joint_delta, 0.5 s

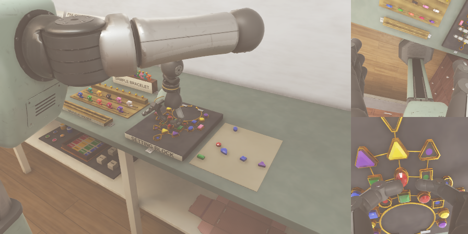R joints 92 52 -110 112 -67 -4 72, 472 -242 41, 3 10 -99, 24 96 10, 16, tips 0 -18 129, 23 100 131, 0 16 131, -23 99 132. L joints 152 5 -140 72 -84 69 -139, 541 141 495, 0 0 -100, 0 -100 0, 126, tips 0 76 145, 23 -74 147, 0 -74 147, -23 -74 147. Torso joints 728. Base. Camera -313 -558 589, 80 29 -53, 33 -94 -1

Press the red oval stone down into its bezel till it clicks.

R477489496480519489489501t500500500i500503497m500500500r500503497 L497496495494501504496500 B500500500
